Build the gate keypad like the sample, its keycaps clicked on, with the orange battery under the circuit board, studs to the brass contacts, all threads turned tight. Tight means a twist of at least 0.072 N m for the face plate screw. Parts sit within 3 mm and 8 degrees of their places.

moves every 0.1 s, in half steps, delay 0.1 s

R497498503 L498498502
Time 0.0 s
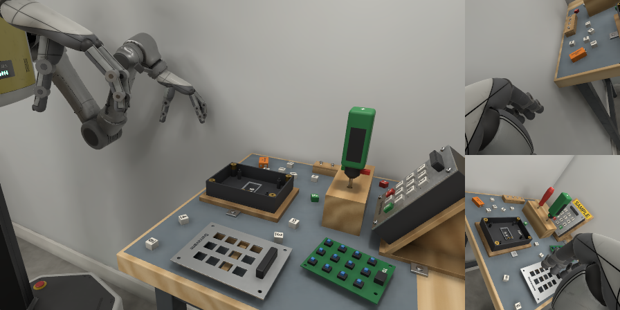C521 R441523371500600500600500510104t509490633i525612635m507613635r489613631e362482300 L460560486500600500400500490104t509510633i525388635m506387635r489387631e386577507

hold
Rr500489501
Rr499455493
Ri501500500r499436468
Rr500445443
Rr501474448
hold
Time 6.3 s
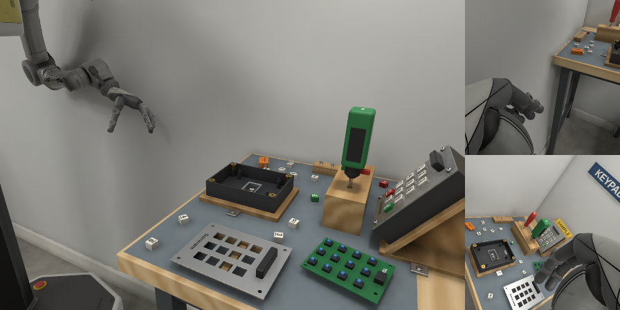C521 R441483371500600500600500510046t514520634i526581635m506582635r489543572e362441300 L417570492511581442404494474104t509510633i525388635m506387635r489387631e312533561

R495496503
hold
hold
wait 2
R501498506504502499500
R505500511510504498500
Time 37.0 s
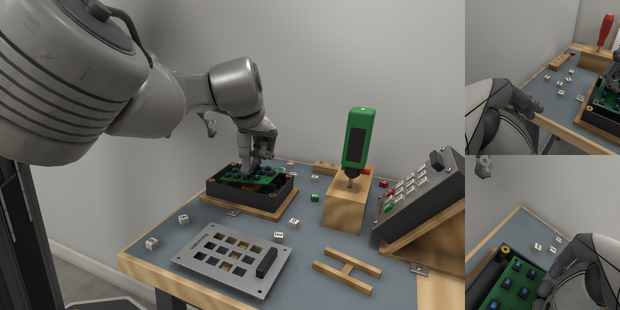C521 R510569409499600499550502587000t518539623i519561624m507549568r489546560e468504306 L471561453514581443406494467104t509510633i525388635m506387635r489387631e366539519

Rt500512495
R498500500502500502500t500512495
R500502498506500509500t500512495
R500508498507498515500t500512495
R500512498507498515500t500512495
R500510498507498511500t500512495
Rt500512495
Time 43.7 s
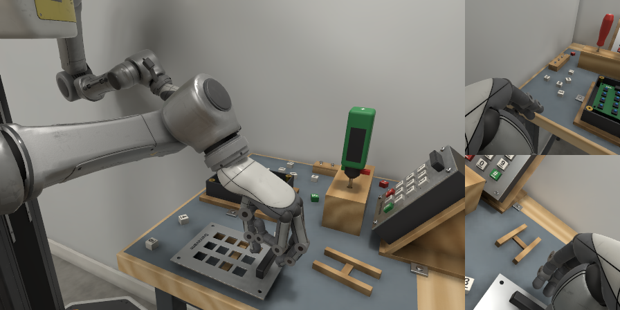C521 R514574347500600500588500453028t515529634i525573635m506572635r489543571e430517294 L471561453514581443406494467104t509510633i525388635m506387635r489387631e366539519

hold
R498500502500500500500
hold
hold
Rt500502500i500497500m500497500
Ri500496500m500496500
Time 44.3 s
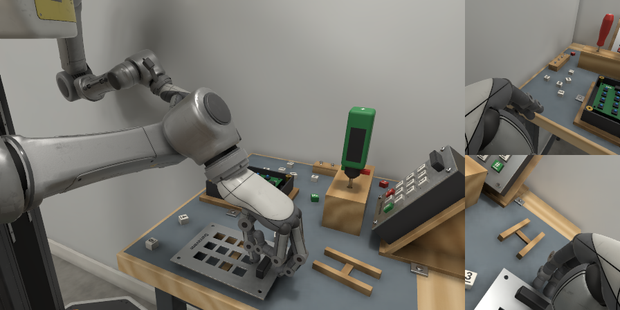C521 R514578347500600500588500452028t515528634i525572635m506572635r489543571e430518296 L471561453514581443406494467104t509510633i525388635m506387635r489387631e366539519

Ri500496500m500495500
Ri500496500m500495500
Ri500496500m500495500
Ri500495500m500495500
Ri500495500m500495500
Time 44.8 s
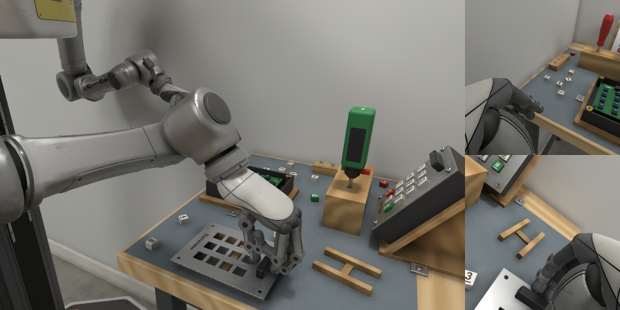C521 R514578347500600500588500452020t515529635i525566635m506565635r489543571e430518295 L471561453514581443406494467104t509510633i525388635m506387635r489387631e366539519

Ri500495500m500495500
Ri500495500m500495500
Ri500495500m501500500
Ri500495500
Rt501507499i500498499m500497499
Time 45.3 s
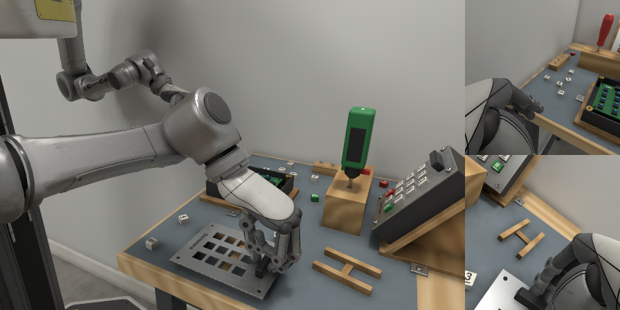C521 R514578347500600500588500452014t515530634i526559636m507560636r489543571e430518295 L471561453514581443406494467104t509510633i525388635m506387635r489387631e366539519

Rt501514496i499496497m499493497r500500497
Rt502520494i498493496m499490495
Rt502519494i498492497r500500497
Rt501518495i498491497m499491496r500500497
R498492502t501518495r500500497e507492496
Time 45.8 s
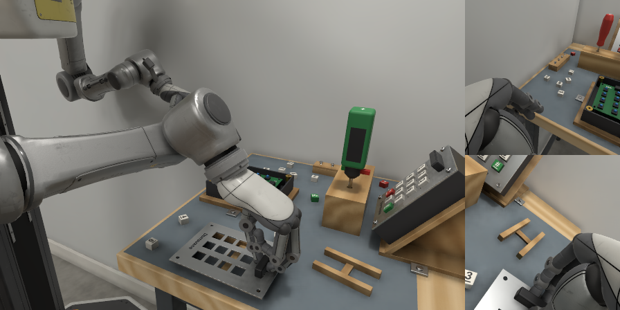C521 R514578347500600500588500452007t516535634i525558635m507558634r489543568e430518295 L471561453514581443406494467104t509510633i525388635m506387635r489387631e366539519

R498480502t501517494r500500497
R501464512t501518494r500500497
R502452528t501518494r500501497
R507448550t501518494r500501497
R511450569t501518494r500501497
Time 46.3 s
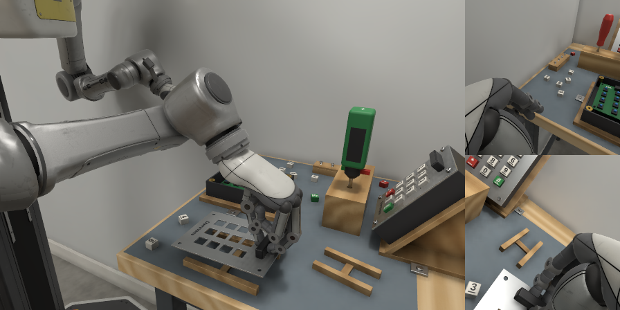C521 R514570351500600500588500452007t516534634i525557635m506557635r489544563e432517296 L471560452514581443406494467104t509510633i525388635m506387635r489387631e366539519

R513458585500498500500t501518494r500501498e561524554
R514466591t501518494
R517472595500498502500t500518494r500502499
R515480595t500518494
R515486595500498500500t500518494i498492497e555520580
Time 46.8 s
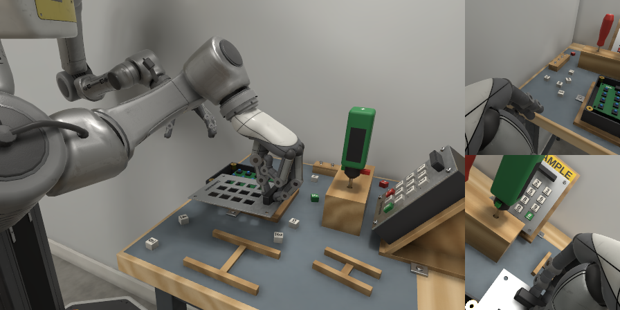C521 R519561374500600500588500453007t516534634i525557635m506557635r489546561e447524311 L471561453514581443406494467104t509510633i525388635m506387635r489387631e366539519

R515490595500498500500t500518494e553516581
R514498591t500518494e546514578
R512508581t500518494
R510514563t500518494
R505520540t500518494
